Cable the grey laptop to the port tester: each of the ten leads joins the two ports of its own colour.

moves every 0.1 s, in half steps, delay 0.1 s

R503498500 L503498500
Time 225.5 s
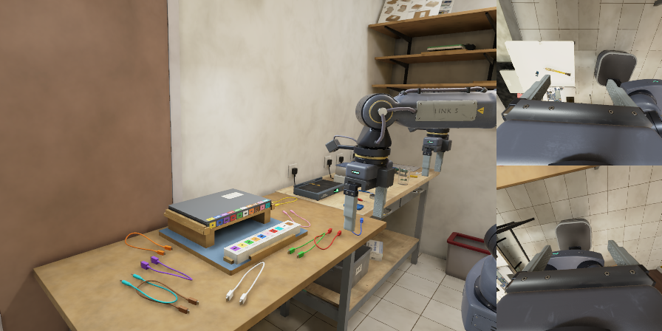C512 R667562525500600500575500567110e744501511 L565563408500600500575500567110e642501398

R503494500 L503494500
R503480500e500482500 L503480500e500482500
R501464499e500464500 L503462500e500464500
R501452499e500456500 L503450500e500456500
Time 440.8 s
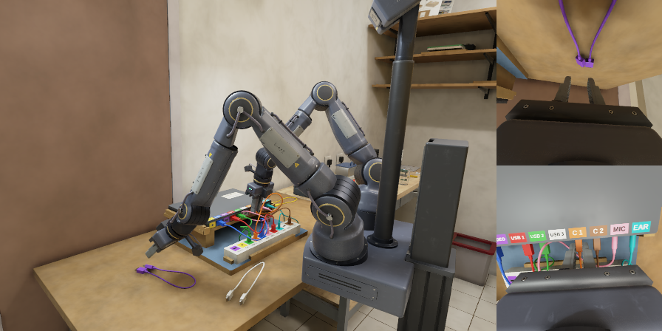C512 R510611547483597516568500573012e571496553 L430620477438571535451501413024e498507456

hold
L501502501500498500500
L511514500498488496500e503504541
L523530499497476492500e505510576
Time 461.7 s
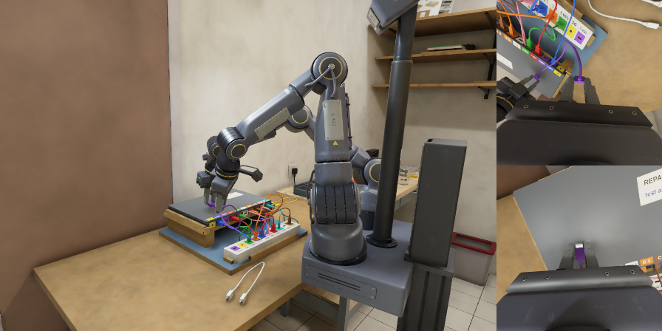C512 R465600543485597521581500559019e547516542 L483583480483591539478535409019e554483469

R492498512500472500500 L536522485515432478500
R497498506500484500500 L536520487518432478500
L535520492521432478500
R503498500 L532520492521434478500
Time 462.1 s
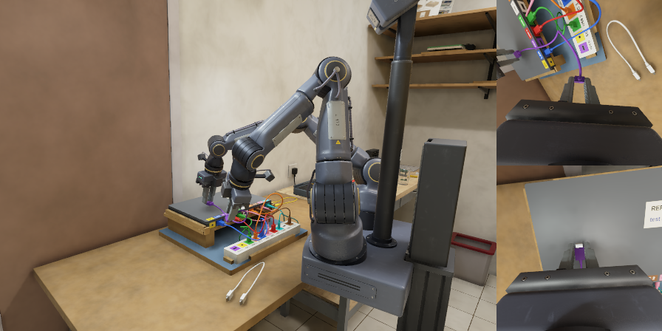C512 R463600545482597518569500573019e548517546 L490588477477589540532545417019e558485476

L531518493521434478500
L528516496521434478500
L527518501522432477500
L521516506523434478500
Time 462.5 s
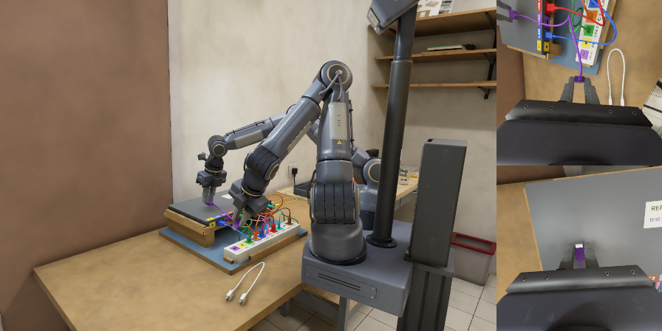C512 R464600545482597518569500573019e548517546 L496593476472587541575546453019e561487481

L516512509523434478500
L510510515525436477500
L505510524528436476500
L498508531529434478500
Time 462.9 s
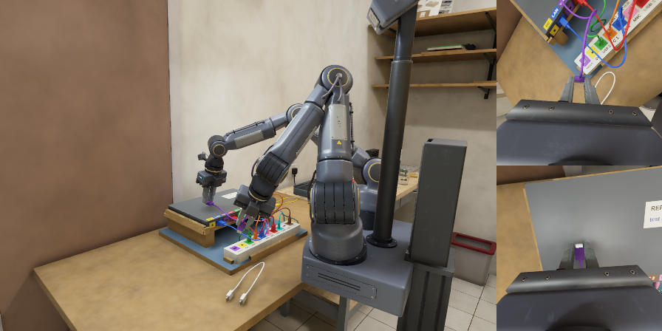C512 R464600545482597518569500572019e548517546 L499596479466585541594535504019e563489486

L493504534529436478500
L491504536530436476500
L490510537529438478500e503512520
L487536537524450484500e472528548
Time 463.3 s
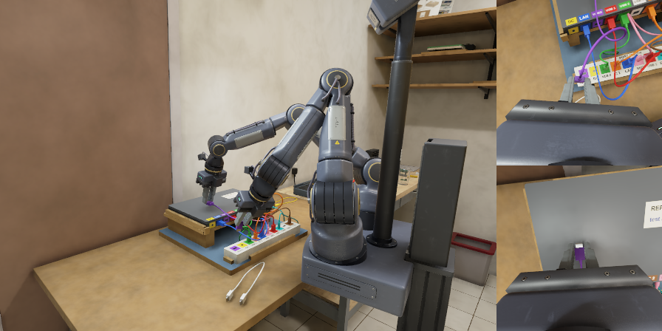C512 R464600545482597518569500572019e548517546 L497598487461582541583512555019e565491489

L484562532517464488500e437548573
L487562520510482493500e433556572
L493548510504494498500e448552555
L497528503
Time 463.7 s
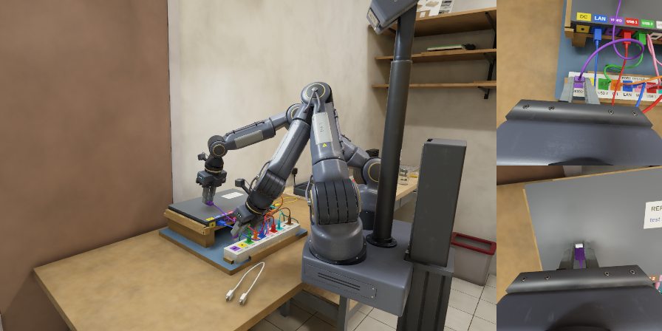C512 R463600545482597518569500572019e548517546 L494610493458581540568500573019e554503505

L500516500
hold
hold
hold
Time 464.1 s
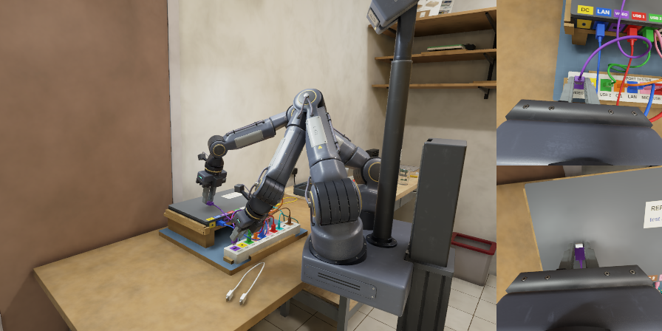C512 R464600545482597518569500572019e548517546 L493613493458581540569500573019e552505507

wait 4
R501498499 L500500500
hold
hold
hold
L504506498
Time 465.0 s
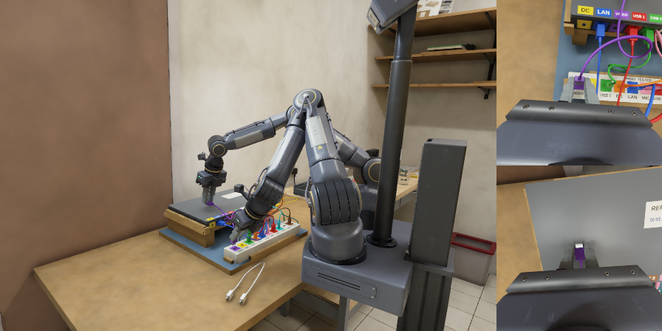C512 R463600545482597518569500572019e548517546 L493613493458581540569500573019e551505507

L504516496
L504522496
L503520497
L503514500
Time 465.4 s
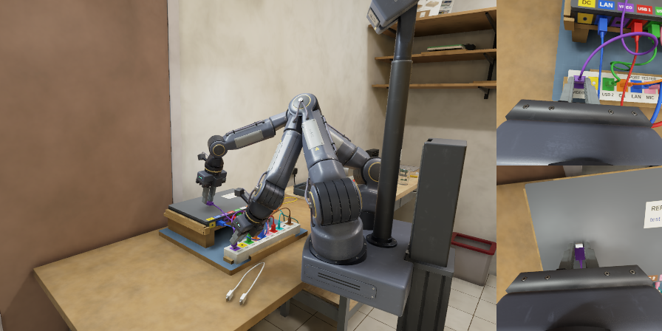C512 R463600545481597518569500572019e548517546 L493616493457581541569500573019e549509510

R501500499
hold
hold
hold
L501514499
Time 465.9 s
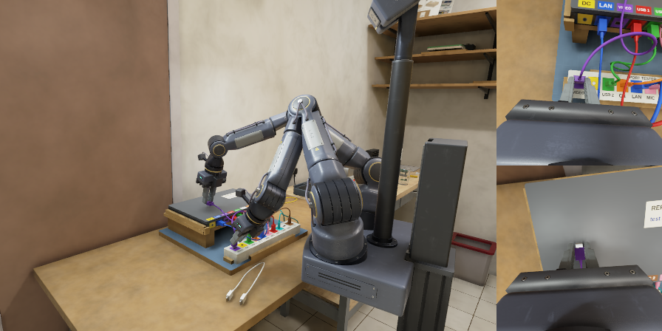C512 R464600545481597518569500572019e547517546 L493616493456580541568500573019e548510511

L500514497
L503514500
L506516503
L504516501
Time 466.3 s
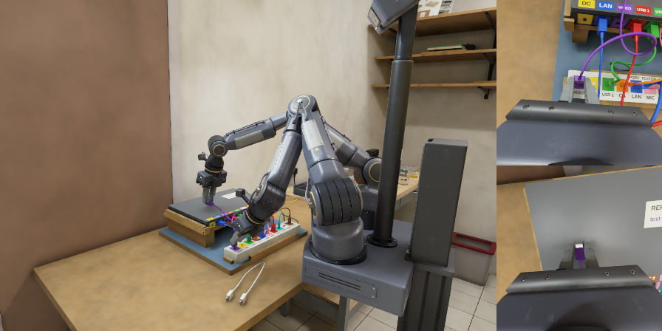C512 R464600545481597518569500572019e547517546 L493616493456580541568500573019e548510511

L503518500e490516510
L501518499e489514509
Le489512506
hold
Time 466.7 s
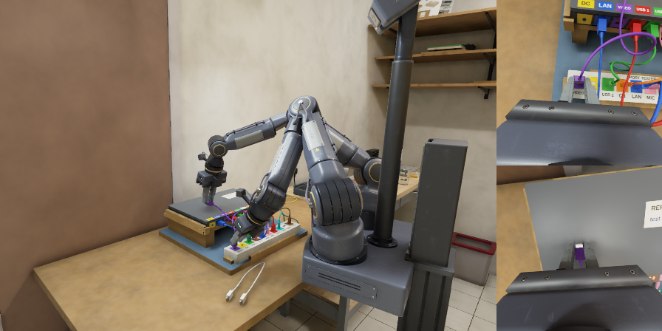C512 R464600545481597518569500572019e547517546 L493616493456579541569500573019e548511511

hold
L501504499
L501494499
L500492500
L500494503
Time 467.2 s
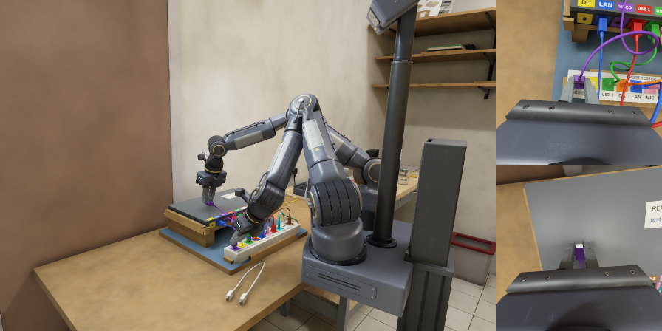C512 R463600545482597518569500572019e548517546 L493616493458581540569500573019e549508509

L500506503
L500516500
L501512499
hold
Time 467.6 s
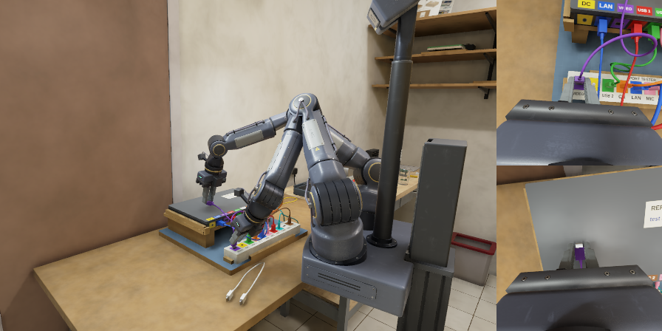C512 R464599545481597518569500572019e548517546 L493616493457580541569500573019e548509510

L503512500
hold
L503510500
L503502500e506500503
L504494498e513492495
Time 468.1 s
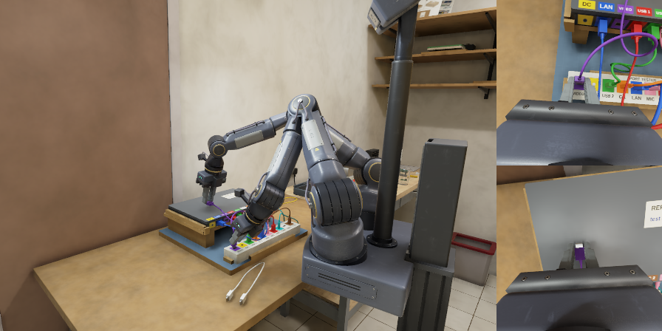C512 R464600545481597518569500572019e548517546 L493616493456580541568500573019e548509510

L507492496
L508494494
L507506496
L504516498
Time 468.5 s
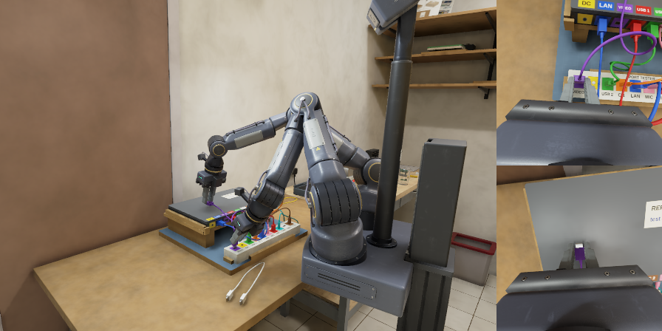C512 R464600545482597518569500572019e548517546 L494615492458581540569500573019e549509510

L501514499
hold
hold
hold
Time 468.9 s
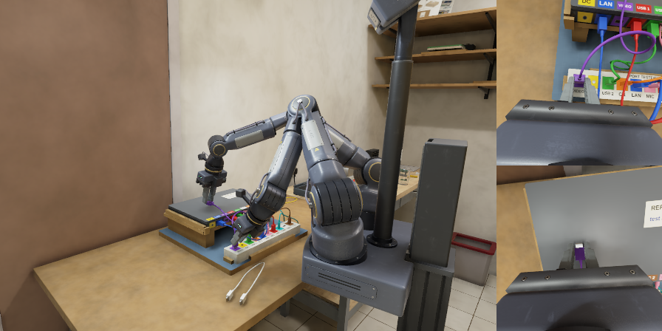C512 R464600545481597518569500572019e548517546 L494616492457580541569500573019e548510511

L500512497
hold
L503514500
L504514501
hold
L503516500
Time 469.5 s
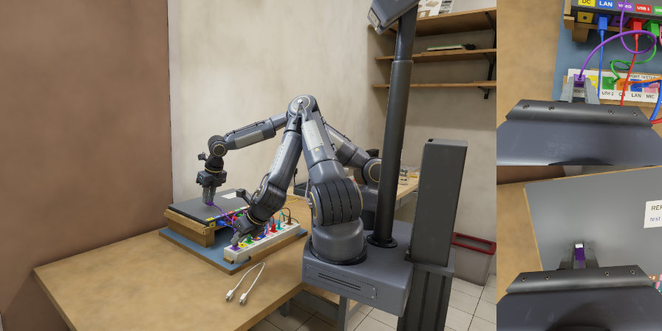C512 R464600545481597518569500572019e548517546 L494616492456580541568500573019e548510511

hold
hold
L501504499
L501494499
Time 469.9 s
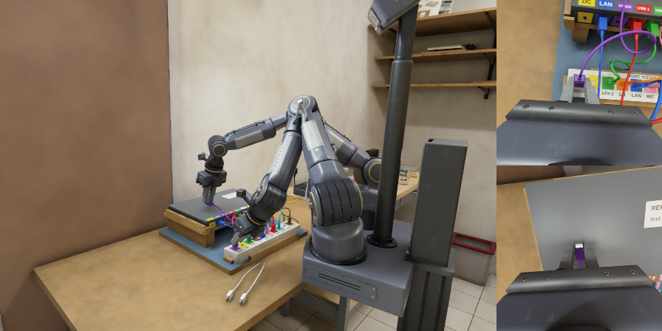C512 R464600545481597518569500572019e548517546 L494616492456580541568500573019e548510511

L499492499
L497494500e501500501
L497506500
L500516500
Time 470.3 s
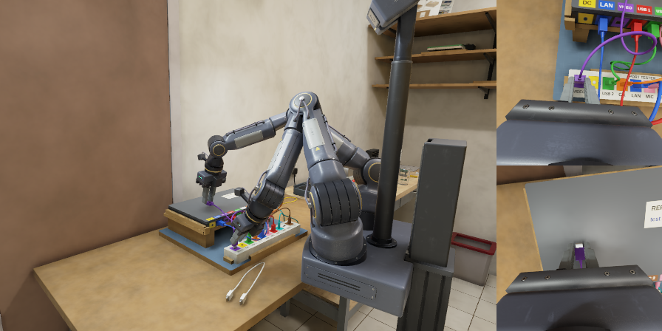C512 R464600545482597518569500572019e548517546 L493615492458581540569500573019e549508509

L501512499
hold
hold
hold
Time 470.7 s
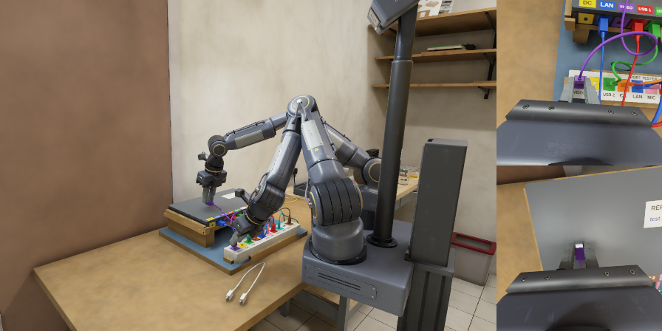C512 R464600545481597518569500572019e548517546 L493616492457580541569500573019e547510511

L500512497
hold
L503512500
L504514501
hold
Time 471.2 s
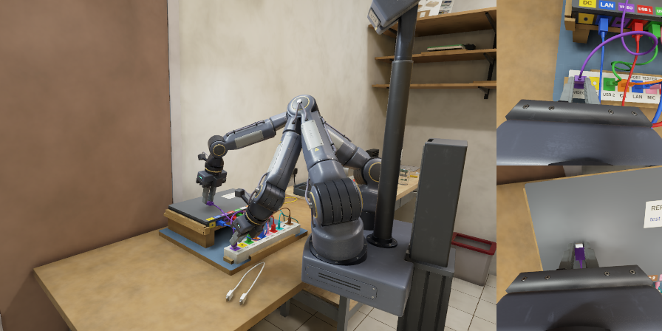C512 R464600545481597518569500572019e548517546 L493616492456580541568500573019e547510511

L503516500
L501516499
hold
hold
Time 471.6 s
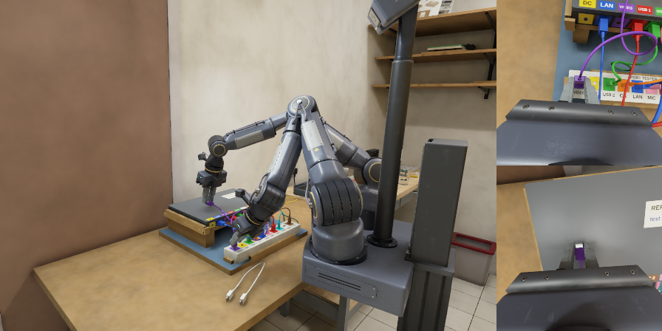C512 R464600545481597518569500572019e548517546 L493616492456580541569500573019e547510511

L501504499
L503494500
L504490501
L507492504
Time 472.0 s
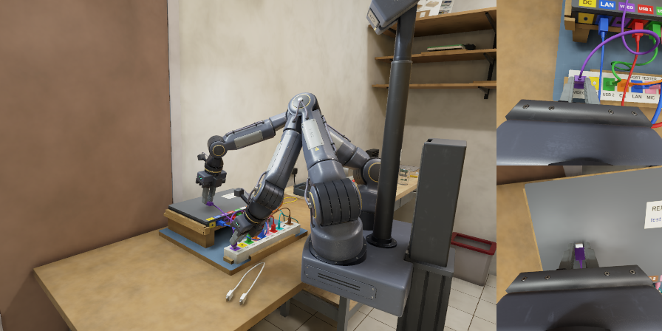C512 R463600545482597518569500572019e548517546 L493615493458581540569500573019e548508509

L507506504e502514516
L504516501e489528523
L501514499
hold
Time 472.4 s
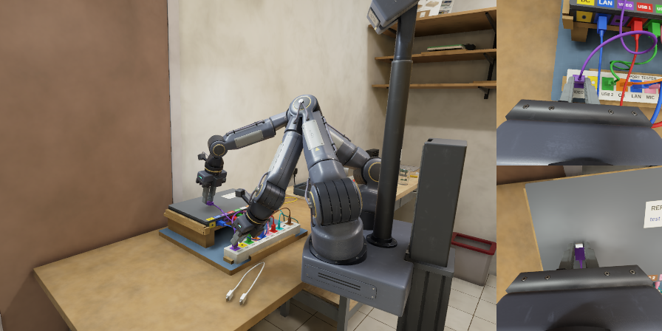C512 R464600545481597518569500572019e548517546 L494617493457581540568500573019e549510511

hold
L503510500
L504514498
L504516498
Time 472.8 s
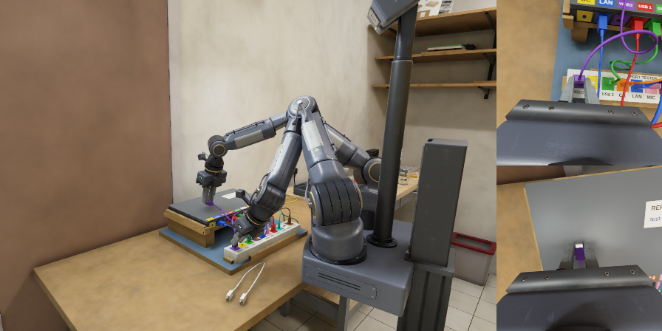C512 R464600545481597518569500572019e548517546 L494617493457580541568500573019e548511511

L504518498
L504522498
L504524498
hold
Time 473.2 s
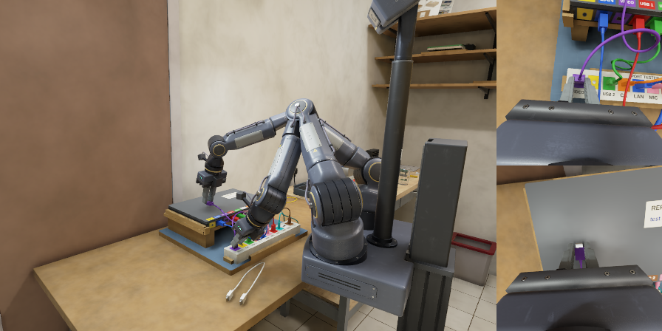C512 R464600545481597518569500572019e548517546 L494618493456580541568500573019e547513513

L506516497
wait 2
R501508499
R501518499
R503518500
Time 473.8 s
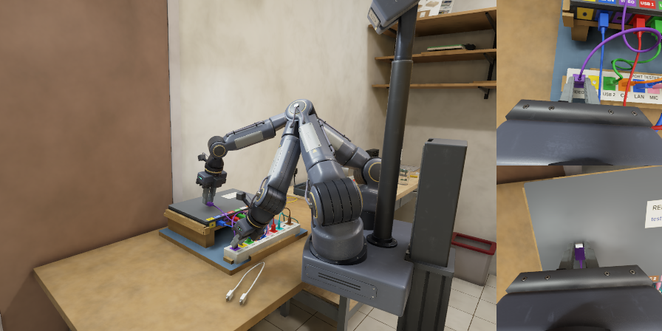C512 R464601545482597518569500572019e547517546 L494618493456579542568500573019e546513513

R501512501500500500510
R500506500500500500504
hold
hold
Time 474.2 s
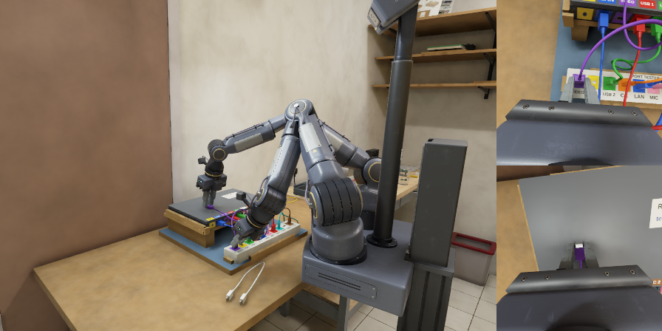C512 R464604545482597518569500572019e547518546 L494618493456579542568500573019e546513513

hold
R501498499
hold
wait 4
R508502494
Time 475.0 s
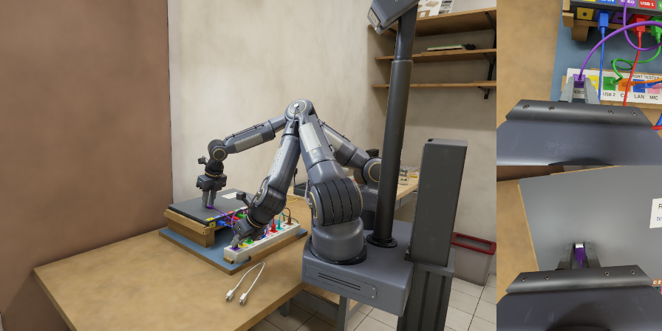C512 R464604545482597518569500573023e547518546 L494618493456579542568500573019e546513513

R515504487
R518504484
R516504485
R511502488
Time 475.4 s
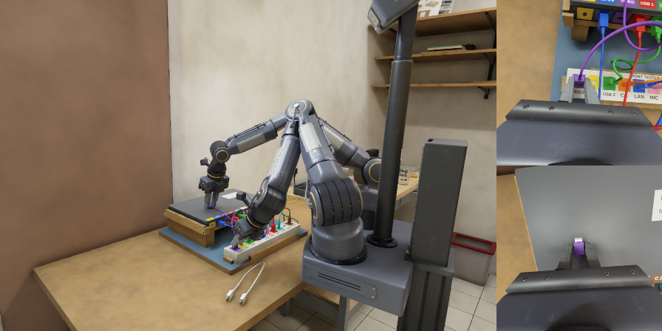C512 R467605543481597518569500573023e548517545 L494618493456579542568500573019e546513513

hold
hold
R501498501500500500477
hold
R501500499
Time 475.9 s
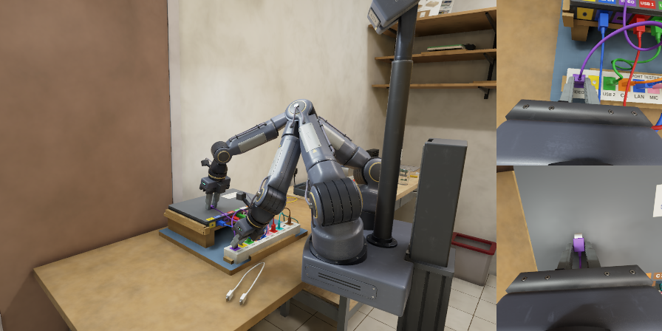C512 R467605542481597518569500572023e548516545 L494618493456579542568500573019e546513513

hold
hold
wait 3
L504508498497500497500
L504502498500500500512
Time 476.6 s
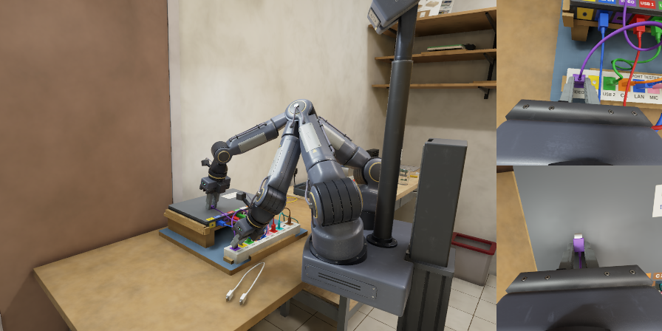C512 R467605542481597518569500572019e548516545 L494618493456579542568500573019e546513513

L504500498
hold
hold
hold
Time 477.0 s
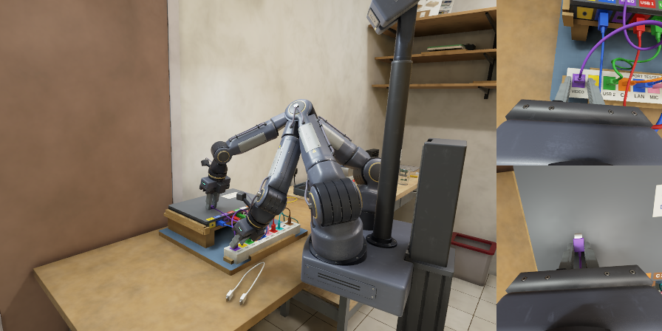C512 R467605542481597518569500572019e548516545 L494618493456579542568500573031e546513513

hold
L501494499
L510468493e525464477
R506498497 L514438485e552428445
R521494481501500501500 L504416484e569402406
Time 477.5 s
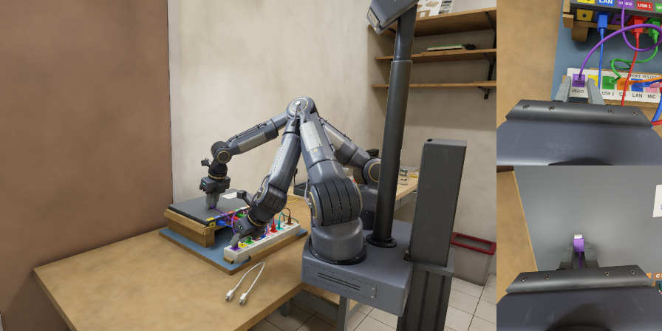C512 R467605542482597518569500572019e548515545 L495615492456580542568500573031e549510511

R541490462503500503500e521470489 L484408488499500499500e571402383
R559484446503500503500 L446426496497500497500e525438411
R569482435503500503500 L408448510497500497500e476474456
R569486435503500503500 L394462516496500496500e452498493
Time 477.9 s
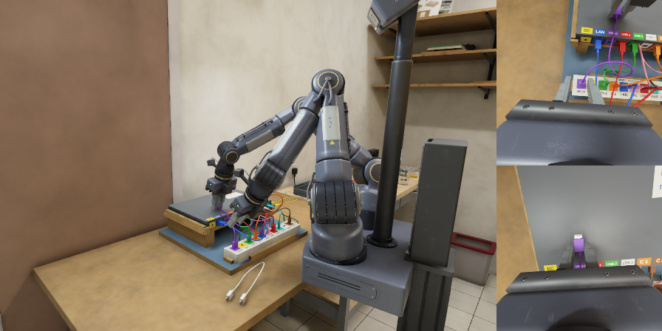C512 R475603534480596519569500573019e553509542 L490598490457580541569499573031e560491489

R570490437503500503500 L393460515496500496500e449508507
R558512450503500503500 L401448503496500496500e455510513
R537540469 L415436489494500495500
R515548487 L430422470491500492500
